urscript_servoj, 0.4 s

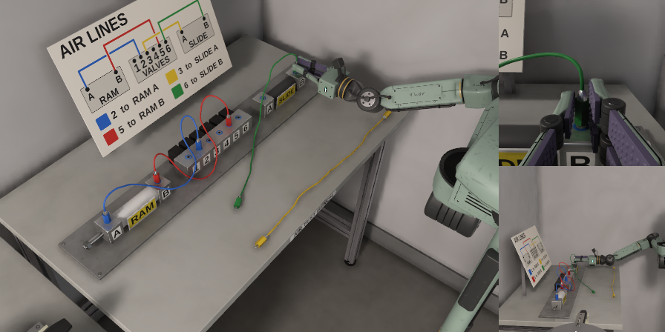R joints 86 102 -110 112 -44 -30 -39, 848 -233 906, 100 7 2, 7 -100 0, 13. Torso joints 559. Base. Camera 43 858 1879, 47 -51 -72, -73 -68 0
servoj([1.4984, 1.7719, -1.9162, 1.9622, -0.7650, -0.5308, -0.6797])
rq_move(227)
set_torso([0.559])
set_base([0.000, 0.000, 0.0000])

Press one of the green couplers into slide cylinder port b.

servoj([1.4925, 1.7726, -1.9249, 1.9564, -0.7555, -0.5199, -0.6812])
rq_move(254)
